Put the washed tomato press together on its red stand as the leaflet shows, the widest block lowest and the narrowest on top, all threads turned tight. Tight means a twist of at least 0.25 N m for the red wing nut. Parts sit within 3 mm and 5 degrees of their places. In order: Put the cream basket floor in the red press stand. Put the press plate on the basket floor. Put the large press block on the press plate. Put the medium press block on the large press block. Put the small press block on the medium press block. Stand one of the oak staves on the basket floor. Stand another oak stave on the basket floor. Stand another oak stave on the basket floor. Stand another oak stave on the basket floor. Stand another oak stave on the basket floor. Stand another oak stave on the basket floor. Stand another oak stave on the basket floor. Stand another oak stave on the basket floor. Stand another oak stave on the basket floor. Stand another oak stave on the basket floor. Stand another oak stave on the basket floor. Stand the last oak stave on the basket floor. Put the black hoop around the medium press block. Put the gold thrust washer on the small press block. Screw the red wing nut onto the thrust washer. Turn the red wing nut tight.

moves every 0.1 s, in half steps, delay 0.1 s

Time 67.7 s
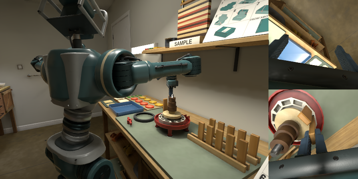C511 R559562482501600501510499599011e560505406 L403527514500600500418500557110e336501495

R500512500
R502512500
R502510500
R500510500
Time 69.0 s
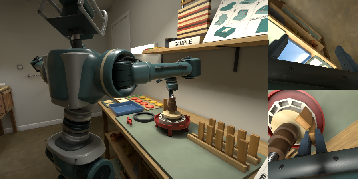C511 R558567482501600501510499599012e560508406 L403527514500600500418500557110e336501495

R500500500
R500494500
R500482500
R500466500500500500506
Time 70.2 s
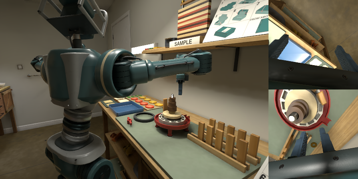C511 R571551465501600501538499592030e564502389 L403527514500600500418500557110e336501495

R529544391500560502500
R525548391500558502500
R524546393500556500500
R524544399500548500500
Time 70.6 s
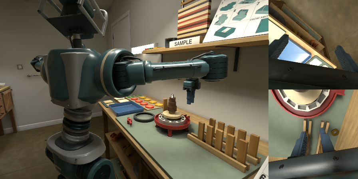C511 R578560442500600501574499567030e565506367 L403527514500600500418500557110e336501495

R520540413500534500500
R515530433500518500500
R510520454500508500500
R507512474
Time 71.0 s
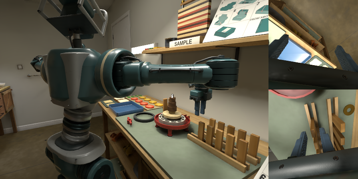C511 R583568423501600501589499545030e560509350 L403527514500600500418500557110e336501495

hold
hold
hold
R500512500
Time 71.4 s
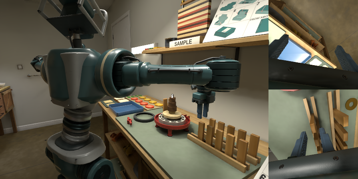C511 R584570420501600501590499544030e559509348 L403527514500600500418500557110e336501495

R500530500498500500500
R500546498
R500552500
R500542500
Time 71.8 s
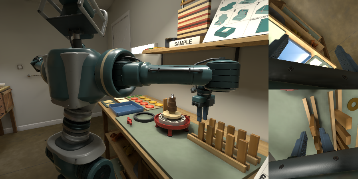C511 R584576420501600500590499544030e560510348 L403527514500600500418500557110e336501495

R500528500500500500470
R500514500
hold
hold
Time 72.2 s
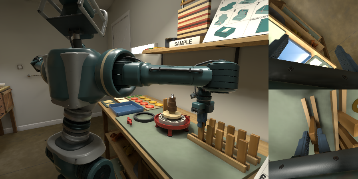C511 R584582420500600500590500544020e560511350 L403527514500600500418500557110e336501495

hold
hold
R500498500
R500488500
R500472500
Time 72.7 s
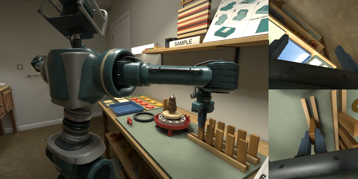C511 R584582420501600500590499544011e560511350 L403527514500600500418500557110e336501495

R498450500
R492432500
R474414499500508500500
R454404500500518500500
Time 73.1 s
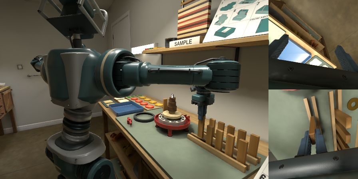C511 R583570420501600500590499544011e559510348 L403527514500600500418500557110e336501495

R436402503500530500500
R423410513500540502500
R416430537500546502500e511480530
R413450562500548502500e522474557
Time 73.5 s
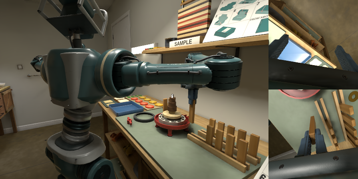C511 R568550421501600501598499521011e558508346 L403527514500600500418500557110e336501495

R415472583500548500500e526472585
R420488593500550500500e524470597
R426498599500550502500e520474609
R432502603500550502500e511478615
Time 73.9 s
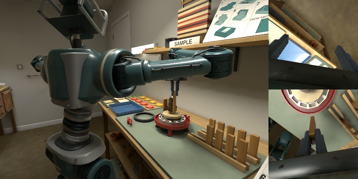C511 R552545436501600500599499489011e563502362 L403527514500600500418500557110e336501495

R443510608500550500500
R459518610502548498500
R486530603502538500500
R508540592502528500500
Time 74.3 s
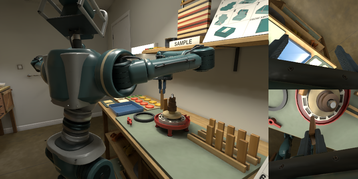C511 R539547462501600500587500452011e564498388 L403527514500600500418500557110e337501495

R517548565502518500500
R514548539502510500500
R509540516
R506530504
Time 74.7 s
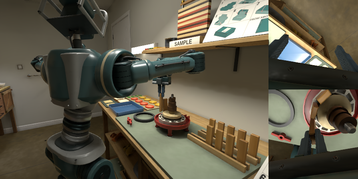C511 R541557475500600500581501441011e562501401 L403527514500600500418500557110e337501495

hold
R502504498
hold
hold
R500500500
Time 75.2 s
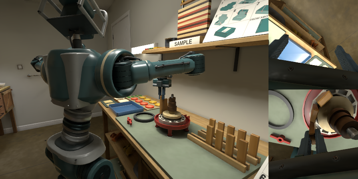C511 R542560475500600501581501442011e562503401 L403527514500600500418500557110e337501495

R500504500
R500510500
R502512500
R502510500
R500510500
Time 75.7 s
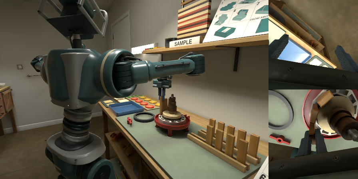C511 R542562475500600501581501442011e562504401 L403527514500600500418500557110e336501495

R500510500
R500512500
R500512500
R500510500
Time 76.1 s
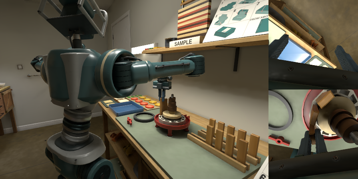C511 R542564475500600501581501442011e562505401 L403527514500600500418500557110e336501495

R500508500
R500510500
R500510500
R500510500
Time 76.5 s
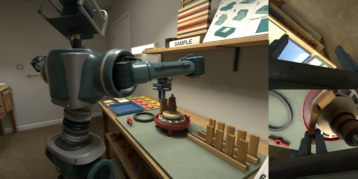C511 R542566475500600501581501442011e562506401 L403527514500600500418500557110e337501495

R500508500
hold
hold
R500502500500500500513
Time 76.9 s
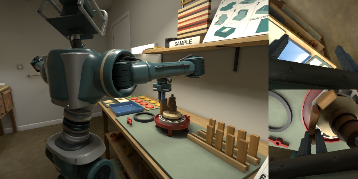C511 R542567475500600501581501442011e562506401 L403527514500600500418500557110e337501495

hold
hold
hold
R500496500
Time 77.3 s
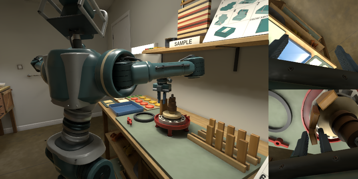C511 R542567475500600501581501442024e562506402 L403527514500600500418500557110e337501495

R500484500e500488498
R502466498500500500506e500480496
R504442496e500474492
R514424489500494500500e501466486
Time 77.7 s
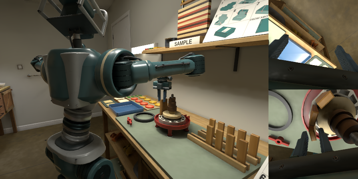C511 R542564475500600501581500442025e562504401 L403527514500600500418500557110e336501495

R535412473500484500500
R554414460500474500500
R564430451500464500500
R572458443500456500500
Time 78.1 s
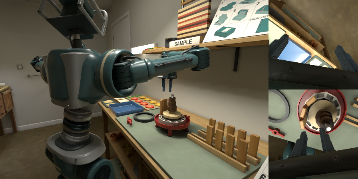C511 R551544468500600501589500454030e563497394 L403527514500600500418500557110e336501495

R583494437500452500500
R589524434498450500500
R589546432498448500500
R587558436500446500500
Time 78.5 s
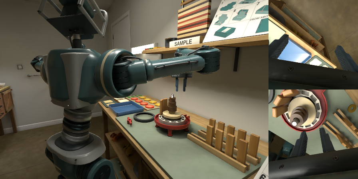C511 R569544454500600501599500488030e565499381 L403527514500600500418500557110e336501495

R583564437500446500500
R583564437500448498500e498518456
R583564435500452498500
R579558439500458500500
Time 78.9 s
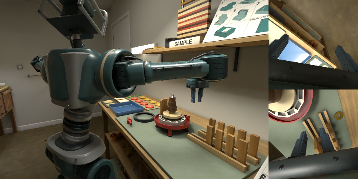C511 R587558441500600501596499527030e565505369 L403527514500600500418500557110e336501495

R568552447500470500500
R556542458500484498500
R537528474500492498500
R521514485
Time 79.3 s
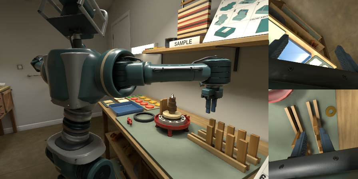C511 R601569430501600501590499544030e564508364 L403527514500600500418500557110e336501495

R508506494
hold
R500500500
hold
R500504500
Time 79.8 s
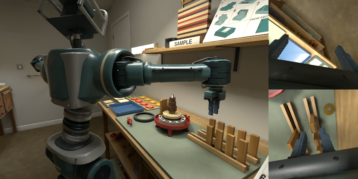C511 R603570429501600501589499545030e564509364 L403527514500600500418500557110e336501495

R500518500
R498534500
R498548500500502502500
R500552498
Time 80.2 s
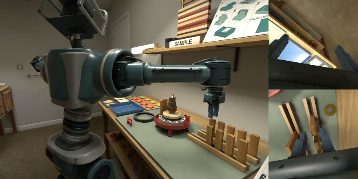C511 R603575429501600501590499545030e564510364 L403527514500600500418500557110e336501495

R500540500
R500524500500500498470
R500510500
hold
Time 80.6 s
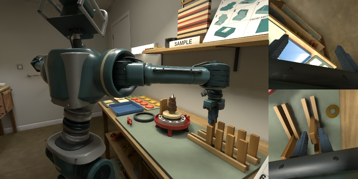C511 R603582429500600501590500544026e564513365 L403527514500600500418500557110e336501495

hold
hold
hold
R500494500
R500482500
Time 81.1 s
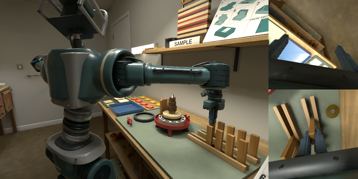C511 R603583429501600501590499544011e564513365 L403527514500600500418500557110e336501495

R500466502
R498448502
R493436514500498502500
R480434539500492502500e503476522 Le500500500
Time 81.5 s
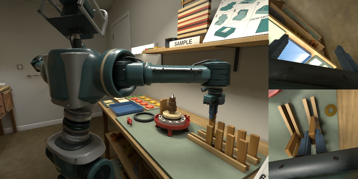C511 R603576429501600501590499544011e564511364 L403527514500600500418500557110e336501495

R467440569500486500500
R456448590500478500500
R452454602500472500500
R450458606500470500500
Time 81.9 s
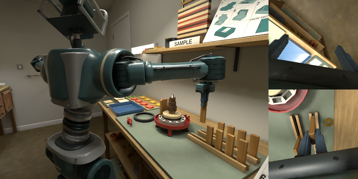C511 R595561445500600501583500555011e565507373 L403527514500600500418500557110e336501495

R444462606500470500500
R438466604500470500500
R430472595502470500500
R423486579502474500500e485486563
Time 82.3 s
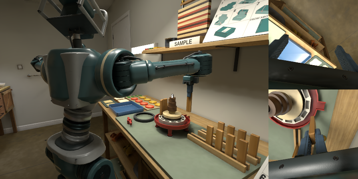C511 R582553467500600500569500573011e564503392 L403527514500600500418500557110e336501495

R425504559500480500500
R444526536500488500500
R467538517
R488534505
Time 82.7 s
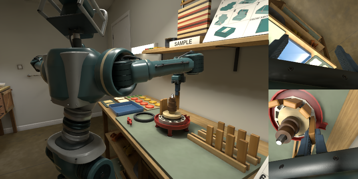C511 R568556478500600500559499581011e561502402 L403527514500600500418500557110e336500495

R498524502
R500512500
hold
hold
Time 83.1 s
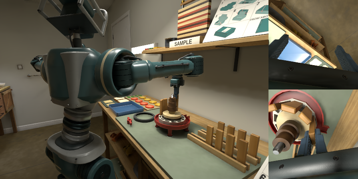C511 R567560479500600501559499581011e561505403 L403527514500600500418500557110e336500495

hold
R500500500500498500500
hold
R502506500
R502510498
R502512498
